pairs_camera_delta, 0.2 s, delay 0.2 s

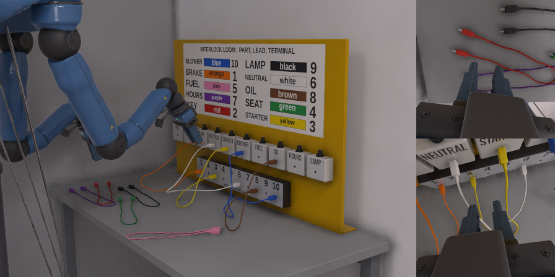R -43 2 2016, 45 79 42, 52 15 -84, 24. L -437 71 2179, 25 93 28, 41 16 -90, 24. Base. Camera 596, -2 -98 -18

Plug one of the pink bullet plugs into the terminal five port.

R: position x=+19 y=+58 z=-108 rotation rx=+1.8 ry=+7.3 rz=-1.9 | L: position x=+1 y=+0 z=+0 rotation rx=+0.1 ry=+0.0 rz=+0.1 | base forward=+0 left=+0 turn_left=+0.0
